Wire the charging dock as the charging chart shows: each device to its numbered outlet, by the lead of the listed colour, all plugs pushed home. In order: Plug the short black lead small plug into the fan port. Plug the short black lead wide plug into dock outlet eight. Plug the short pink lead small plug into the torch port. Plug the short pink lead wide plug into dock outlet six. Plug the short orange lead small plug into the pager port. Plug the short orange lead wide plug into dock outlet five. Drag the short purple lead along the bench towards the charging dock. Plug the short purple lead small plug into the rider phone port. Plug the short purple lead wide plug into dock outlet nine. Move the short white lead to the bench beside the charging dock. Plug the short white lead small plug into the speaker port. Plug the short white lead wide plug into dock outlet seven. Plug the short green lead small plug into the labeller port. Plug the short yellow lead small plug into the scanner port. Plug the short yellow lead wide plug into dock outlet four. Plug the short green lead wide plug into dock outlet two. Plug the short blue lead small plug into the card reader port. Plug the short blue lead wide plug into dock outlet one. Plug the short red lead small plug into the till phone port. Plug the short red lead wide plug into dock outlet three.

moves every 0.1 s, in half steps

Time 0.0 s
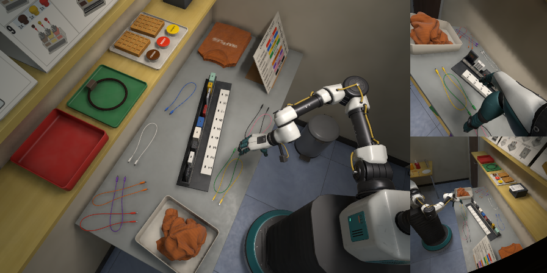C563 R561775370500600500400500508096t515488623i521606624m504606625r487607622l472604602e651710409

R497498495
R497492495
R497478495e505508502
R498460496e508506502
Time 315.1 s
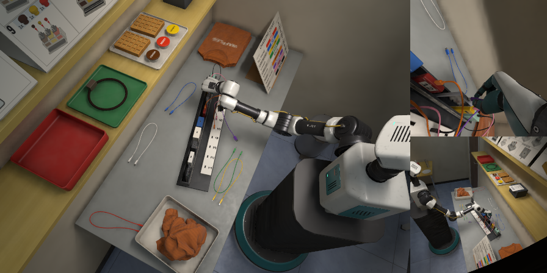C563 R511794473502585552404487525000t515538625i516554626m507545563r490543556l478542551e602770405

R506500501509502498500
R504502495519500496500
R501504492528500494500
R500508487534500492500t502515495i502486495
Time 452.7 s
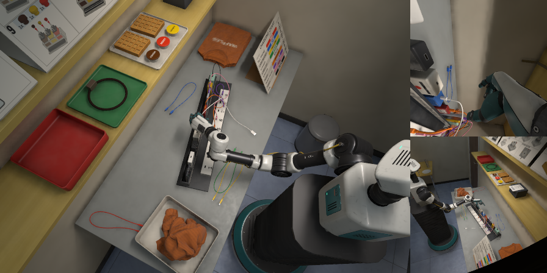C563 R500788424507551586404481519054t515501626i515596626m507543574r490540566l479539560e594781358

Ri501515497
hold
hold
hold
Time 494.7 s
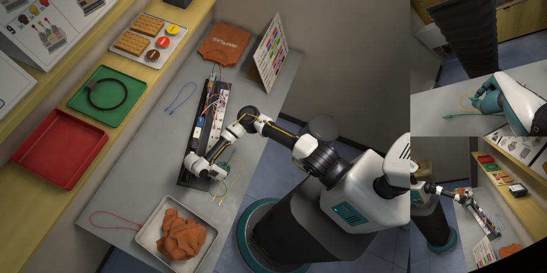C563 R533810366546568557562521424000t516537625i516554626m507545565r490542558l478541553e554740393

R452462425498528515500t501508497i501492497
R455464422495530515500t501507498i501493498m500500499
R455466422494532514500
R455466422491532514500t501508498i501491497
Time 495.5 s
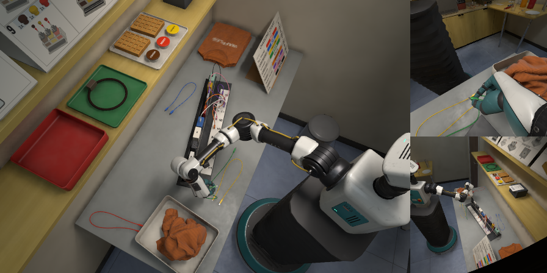C563 R515798335552581528521520404000t516537625i516555626m507545565r490542558l478541553e548742385

R462466421484532503500t501512496i502488495m500500498r500501498l500500499
R465464422484532501500t501510497i502489496l500500499
R468460422483530499500t501512496i502488496
R469454423483528496500t501511496i502489496
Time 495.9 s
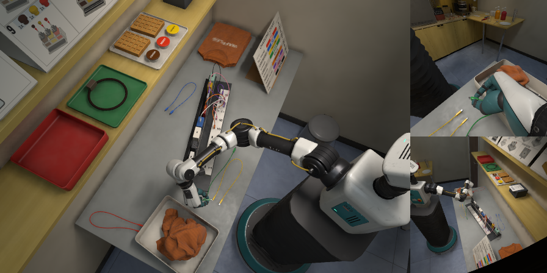C563 R507791319555583508500510400000t516537625i516554626m507545563r490543556l478541551e546746380

R474446426483526493500t501507498i501493498
R478438431485524492500t501506499m500500501r500500501l501500501
R484432437486520491500t501506498m500500502r500499502
R489424446489516488500l501499502
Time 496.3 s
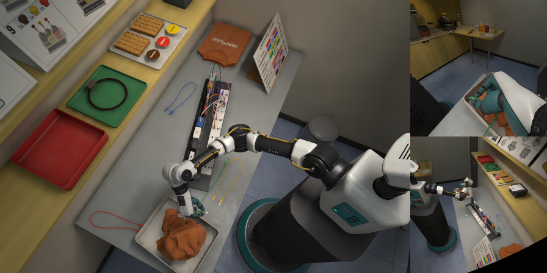C563 R502779304560580490484500401000t517537625i516555626m507545564r490543557l478541552e543748375

R494418454490512485500t500507498m500500502
R501412465492508485500
R506410473495504486500
R508418485496502487500
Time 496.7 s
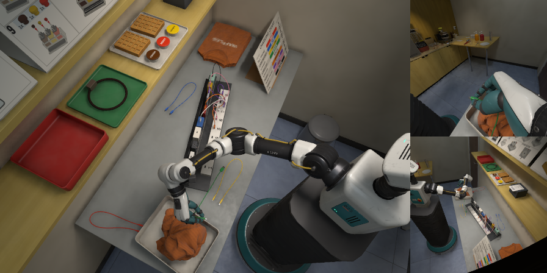C563 R502763296566573482478497403000t516537625i516555626m507545566r490542558l478540553e540745371

R508430491498500489500
R507456496
R506480497500500497500
hold
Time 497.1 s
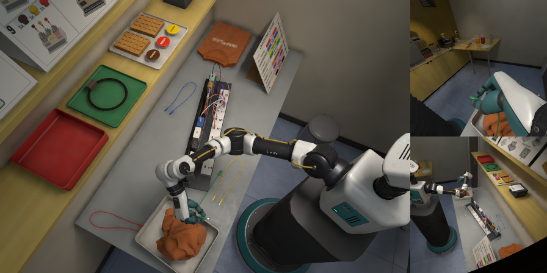C563 R503753295570569482477497403000t516537625i516555626m507545566r490542558l478540553e538743370

hold
hold
hold
R503498500
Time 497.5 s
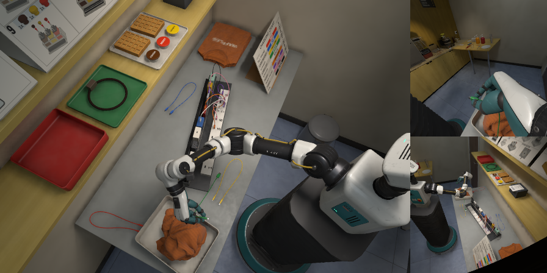C563 R503754295570569481477497403000t516537625i516555626m507545566r490542558l478540553e538743370

hold
R504498499
R504498499
hold
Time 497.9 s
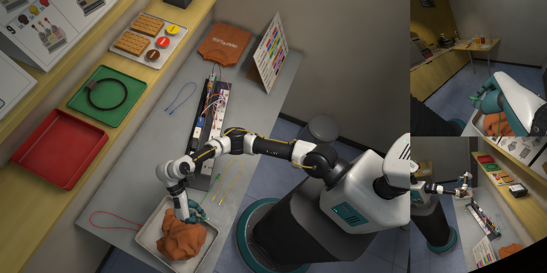C563 R503754295570569481477497403000t516537625i516555626m507545566r490542558l478540553e538743370

hold
R502462511503500500500
R503426524
R501400534506502500500i501492497
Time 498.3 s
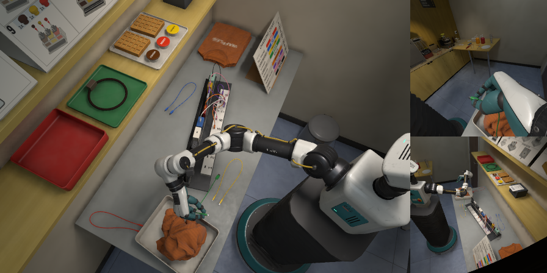C563 R503745298570569482477498403000t516537625i516555626m507545566r490542558l478540553e537739372

R504400534506504500500
R504412531
R506426524503504500500i501493498
R505440520501504499500t500508498
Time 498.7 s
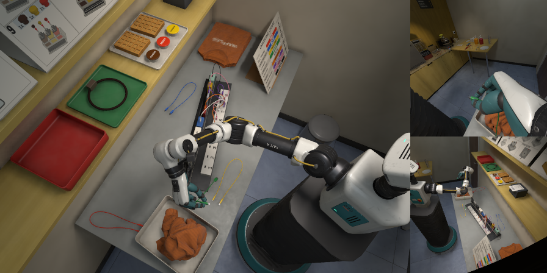C563 R503729304569570482474501403000t516537625i516555626m507545566r490542558l478540553e536730375

R506448516501504499500t500507498
R506452516500504500500
R509454513
R510454515500502500500
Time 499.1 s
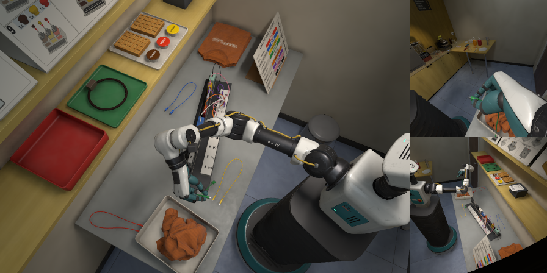C563 R504720308569570481472501404000t516537625i516555626m507545566r490542558l478540553e536725378

R510456515500502500500
R510456515500504500500
R512456513
R513454515500502500500
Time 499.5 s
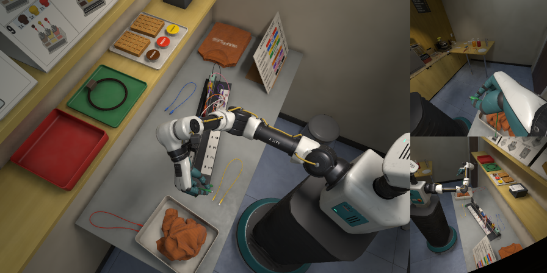C563 R506712311568570479470501405000t516537625i516555626m507545566r490542558l478540553e537720380

R515456514500502500500
R518456514500504500500
R519456512
R525450516500502500500
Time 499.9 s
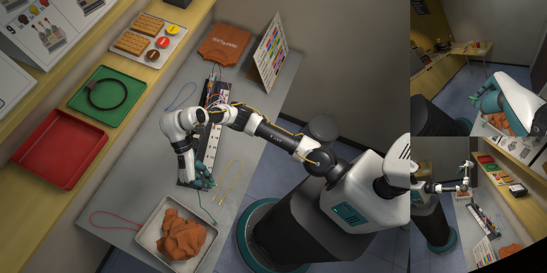C563 R509703314568570478468501405000t516537625i516555626m507545566r490542558l478540553e538716383

R529444517500502500500
R539432519500504500500
R547424520499506501500
R550430517
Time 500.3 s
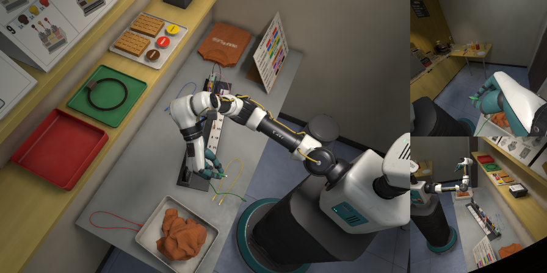C563 R516690318567571475465500406000t516537625i516555626m507545566r490542558l478540553e541710387

R545444511499504501500
R528466504t500508498i501491497
Rt500507498i501492497m500500499
hold
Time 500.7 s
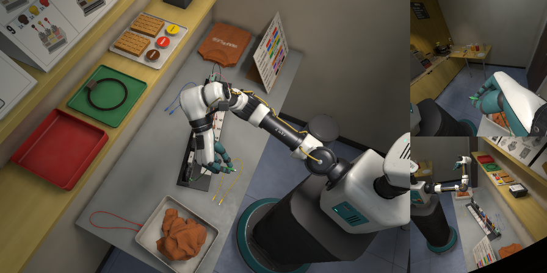C563 R521685319566571474464500407000t516537625i516554626m507545565r490542558l478540553e543707389

hold
Rm500500501
hold
R502496496i501493498
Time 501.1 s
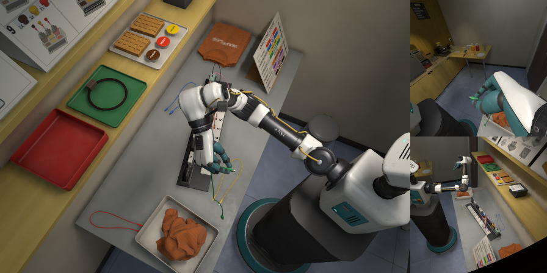C563 R521685319566571474464500407000t516537625i516555626m507545566r490542558l478540553e543707389

R500496494
hold
hold
hold
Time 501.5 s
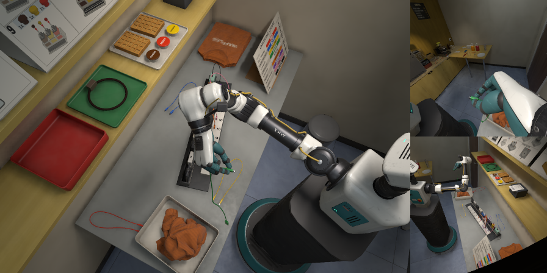C563 R521685319566571474464500407000t516537625i516555626m507545566r490542558l478540553e542708388

hold
hold
hold
hold
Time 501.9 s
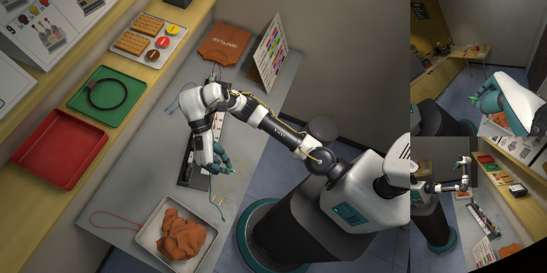C563 R521685319566571474464500407000t516537625i516555626m507545566r490542558l478540553e542708388

hold
hold
hold
hold
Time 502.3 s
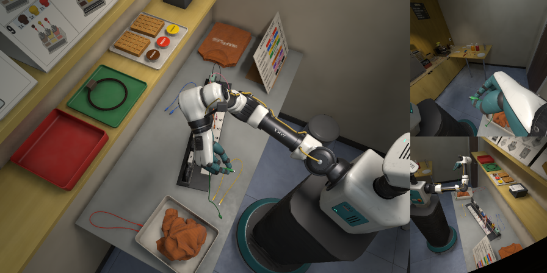C563 R521685319566571474464500407000t516537625i516555626m507545566r490542558l478540553e542708388

hold
hold
hold
hold
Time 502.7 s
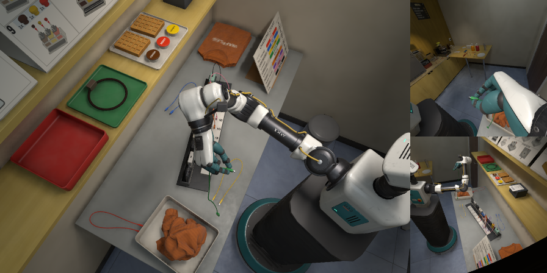C563 R521685319566571474464500407000t516537625i516555626m507545566r490542558l478540553e542708388

hold
hold
hold
R503502497499492499500
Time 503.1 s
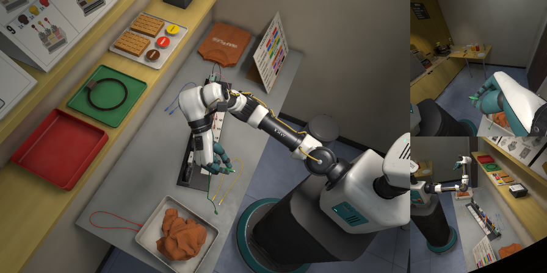C563 R521685319566571474464500407000t516537625i516555626m507545566r490542558l478540553e542708388

R504506496497484497500
R509516495499482499500
R512522492503484503500
R512516495
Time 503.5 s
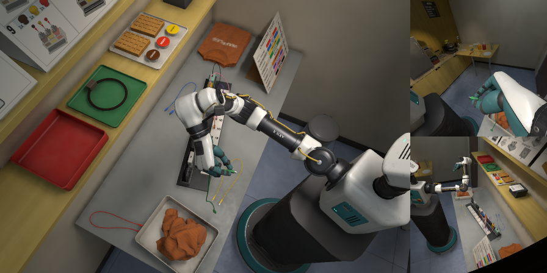C563 R522689319569571482475500403000t516537625i516555626m507545566r490542558l478540553e541709387

R507504496
hold
hold
hold
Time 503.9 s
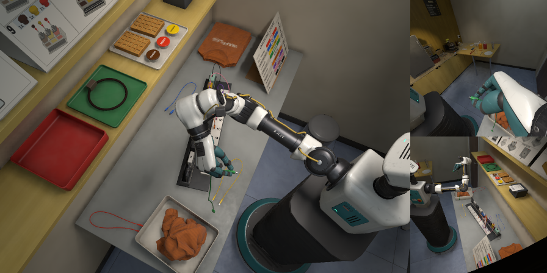C563 R523689319568571482475500403000t516537625i516555626m507545566r490542558l478540553e541709387

hold
hold
hold
B500500499
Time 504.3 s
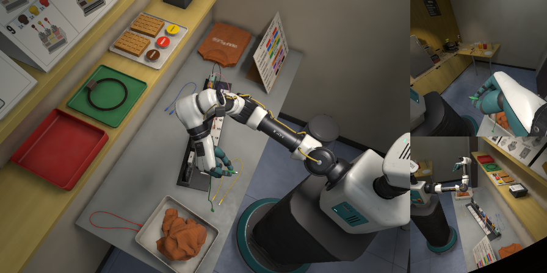C563 R523689319568571482475500403000t516537625i516555626m507545566r490542558l478540553e541709387

B501500493
B502501484
B503502473
B504503462
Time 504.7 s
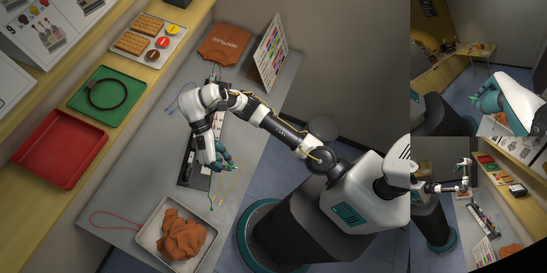C563 R523689324567571479470500405000t516537625i516555626m507545566r490542558l478540553e544709390

B506503452
B507504443
B507504435
B508505429
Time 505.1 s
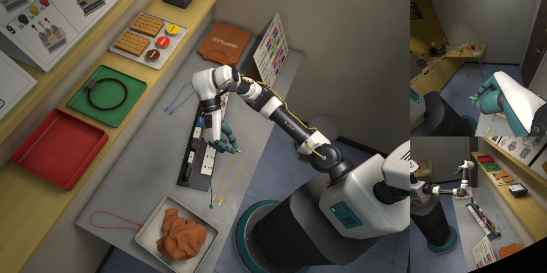C563 R527689340563571468454500411000t516537625i516555626m507545566r490542558l478540553e558709401

B509505422
B510505419
B510505417
B510505415
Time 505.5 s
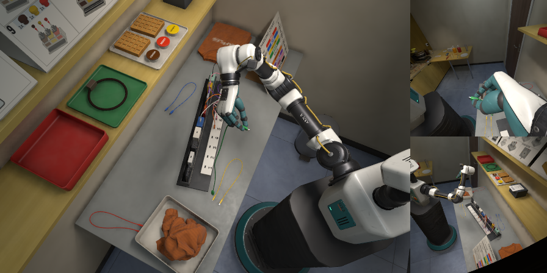C563 R537689361554571454435500424000t516537625i516555626m507545566r490542558l478540553e581709413

B510505415
B510505417
B509505421
B508505425
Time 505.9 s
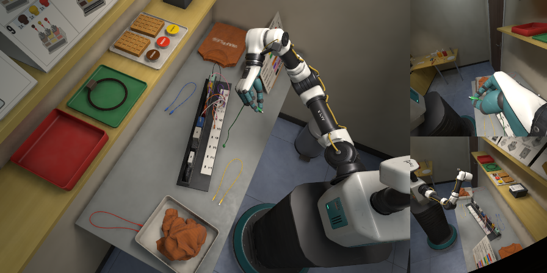C563 R551689378541571443419500441000t516537625i516555626m507545566r490542558l478540553e606709419

B508504430
B507504438
Rt501506498 B506503446
B505503455
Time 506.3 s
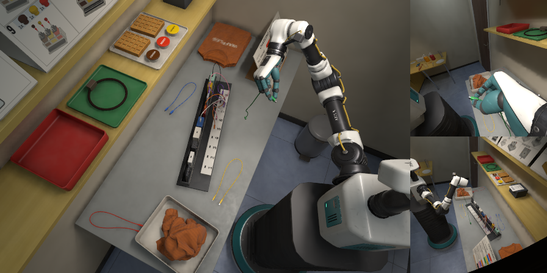C563 R565689389531571436410500456000t516537625i516555626m507545566r490542558l478540553e627709420

B504502465
B503502475
B502501487
hold
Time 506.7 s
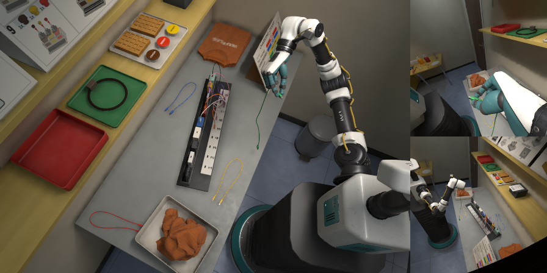C563 R570689392527571435408500462000t516537625i516555626m507545566r490542558l478540553e636709419

hold
hold
hold
hold
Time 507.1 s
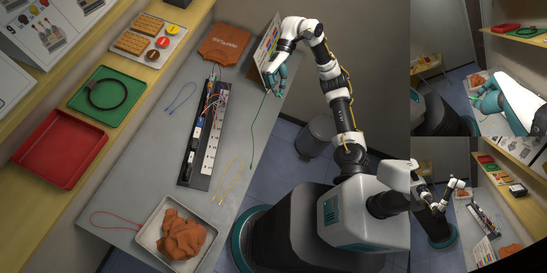C563 R570689393527571435408500462000t516537625i516555626m507545566r490542558l478540553e635709419

hold
hold
hold
hold
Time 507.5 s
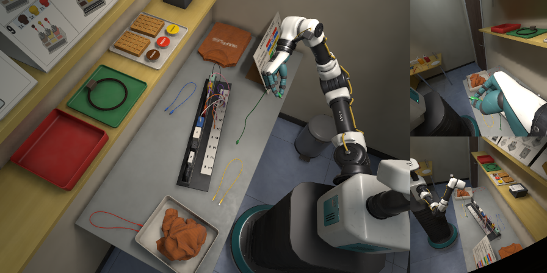C563 R569689392527571435408500462000t516537625i516555626m507545566r490542558l478540553e635709419

hold
hold
hold
hold
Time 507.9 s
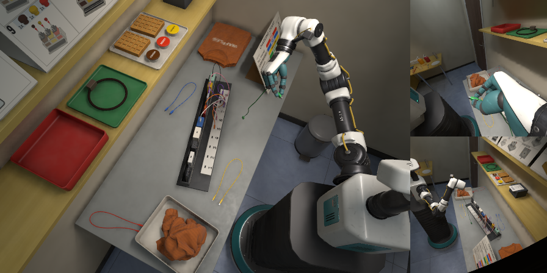C563 R569689392527571435408500462000t516537625i516555626m507545566r490542558l478540553e635709419

E504499
E524496
E555490
E591484
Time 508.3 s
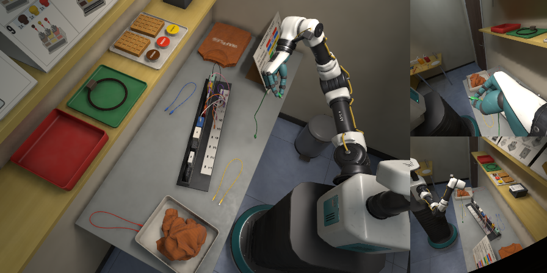C563 R570689392527571435408500462000t516537625i516555626m507545566r490542558l478540553e635709419

E620478
E637475
E640474
E626477
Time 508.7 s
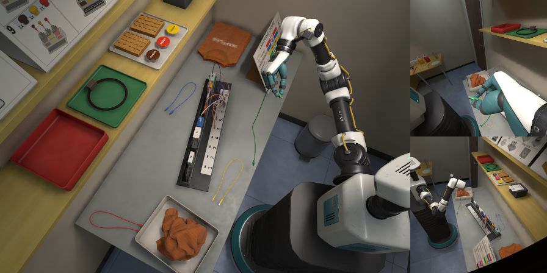C563 R569689392527571435408500462000t516537625i516555626m507545566r490542558l478540553e635709419

E599482
E561489
hold
hold
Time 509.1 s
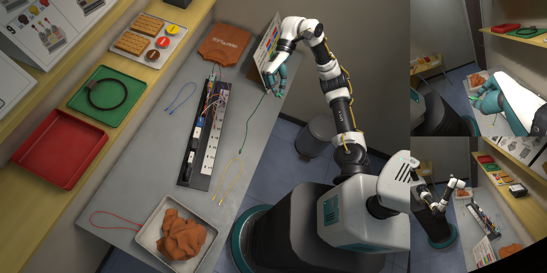C563 R569689392527571435408500462000t516537625i516555626m507545566r490542558l478540553e635709419

hold
hold
hold
hold
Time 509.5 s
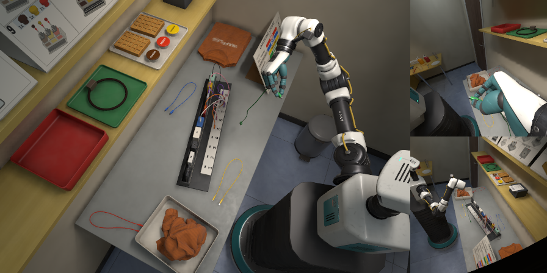C563 R569689392527571435408500462000t516537625i516555626m507545566r490542558l478540553e635709419

hold
hold
hold
hold
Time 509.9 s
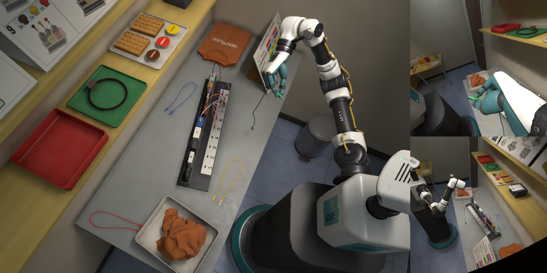C563 R569689392527571435408500462000t516537625i516555626m507545566r490542558l478540553e635709419

hold
hold
hold
hold
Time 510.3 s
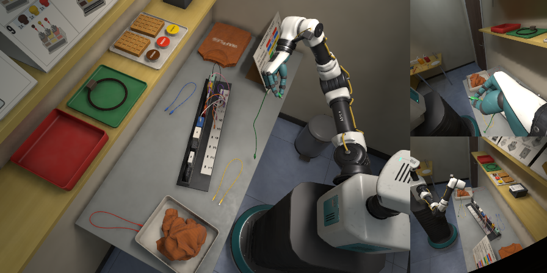C563 R569689392527571435408500462000t516537625i516555626m507545566r490542558l478540553e635709419

hold
hold
hold
hold
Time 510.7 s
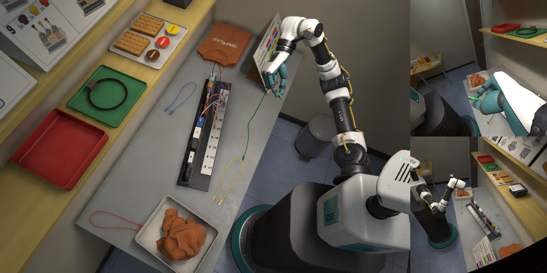C563 R569689392527571435408500462000t516537625i516555626m507545566r490542558l478540553e635709419

hold
hold
hold
hold
